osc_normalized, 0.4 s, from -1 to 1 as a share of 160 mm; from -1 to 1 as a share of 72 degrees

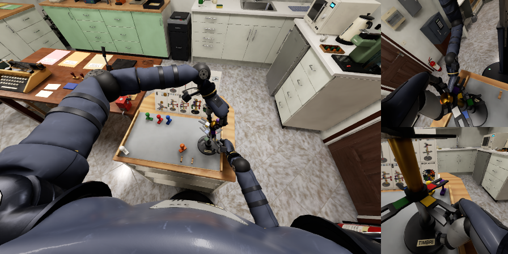R 444 -94 29, 22 58 -78, 94 -34 1, 20, tips 17 24 124, 16 73 125, 6 44 73, -10 41 65, -21 40 59. L 455 -50 243, 0 0 -100, 52 85 0, 21, tips 16 -29 124, 24 -64 125, 6 -65 125, -10 -43 56, -22 -42 51. Base. Head 8 57. Camera 117 10 716, 54 8 -84, 14 -99 0

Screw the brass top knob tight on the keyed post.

[0.000, 0.000, 0.000, 0.000, 0.000, 0.000, 0.50, 0.000, 0.000, 0.000, 0.000, 0.000, 0.000, 0.000, 0.000, 0.000, 0.000, 0.000, 0.000, 0.000, 0.000, 0.000, 0.000, 0.000, 0.002, -0.003, 0.001, -0.028, 0.52, 0.010, 0.084, 0.019, 0.006, -0.035, 0.005, 0.002, -0.047, 0.013, 0.000, 0.000, 0.000, 0.000, 0.000, 0.000, 0.000, 0.000, 0.000, 0.000, 0.000]
